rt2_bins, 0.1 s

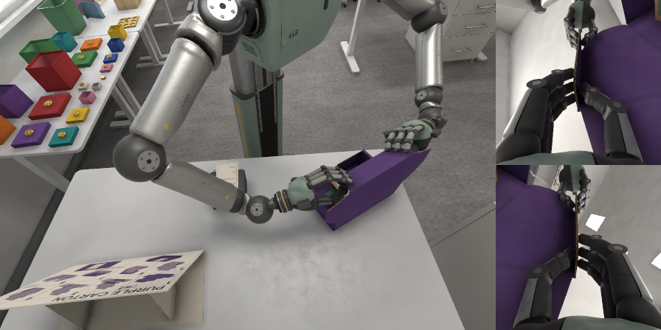R 453 -180 1007, 46 86 23, -61 12 78, 1, tips 0 -13 146, 23 8 147, 0 6 147, -23 3 146. L 492 -2 1004, 6 -97 22, 61 -14 -78, 2, tips 0 9 144, 23 -13 148, 0 -11 147, -23 -8 147. Base. Camera 591 -530 1566, -51 29 -81, 63 77 -11

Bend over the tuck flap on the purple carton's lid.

0 128 128 128 128 128 128 250 128 127 128 128 129 128 128 129 128 128 129 128 128 128 128 128 128 128 250 128 129 128 128 127 128 128 127 128 128 127 128 128 128 128
